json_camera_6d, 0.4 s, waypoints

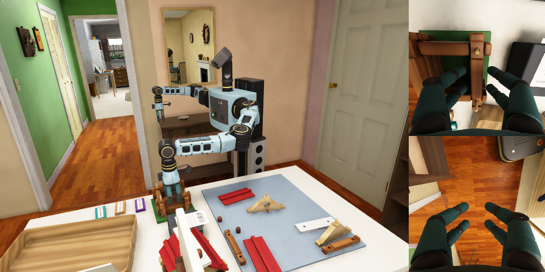R -334 -127 1827, 5 93 36, 23 34 -91, 26, tips 18 -21 131, 19 21 131, -19 22 131, -19 -21 131. L -131 254 994, 5 93 36, 35 32 -88, 35, tips 19 25 131, 19 -26 131, -19 -25 131, -19 25 131. Base. Camera 674, -5 -93 -36
{"right": {"position": [-0.334, -0.127, 1.827], "rotation": [0.972, -0.132, 0.195, 0.229, 0.337, -0.913], "gripper": 0.026, "thumb": [0.018, -0.021, 0.131], "index": [0.019, 0.021, 0.131], "middle": [-0.019, 0.022, 0.131], "ring": [-0.019, -0.021, 0.131]}, "left": {"position": [-0.131, 0.254, 0.994], "rotation": [0.935, -0.175, 0.310, 0.352, 0.321, -0.879], "gripper": 0.035, "thumb": [0.019, 0.025, 0.131], "index": [0.019, -0.026, 0.131], "middle": [-0.019, -0.025, 0.131], "ring": [-0.019, 0.025, 0.131]}, "base": [0.000, 0.000, 0.000]}

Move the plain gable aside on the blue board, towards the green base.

{"right": {"position": [-0.334, -0.127, 1.827], "rotation": [0.972, -0.132, 0.195, 0.229, 0.337, -0.913], "gripper": 0.026, "thumb": [0.018, -0.021, 0.131], "index": [0.019, 0.021, 0.131], "middle": [-0.019, 0.021, 0.131], "ring": [-0.019, -0.021, 0.131]}, "left": {"position": [-0.119, 0.219, 0.977], "rotation": [0.946, -0.165, 0.278, 0.319, 0.327, -0.890], "gripper": 0.035, "thumb": [0.019, 0.026, 0.131], "index": [0.019, -0.026, 0.131], "middle": [-0.019, -0.026, 0.131], "ring": [-0.019, 0.025, 0.131]}, "base": [0.000, 0.000, 0.000]}
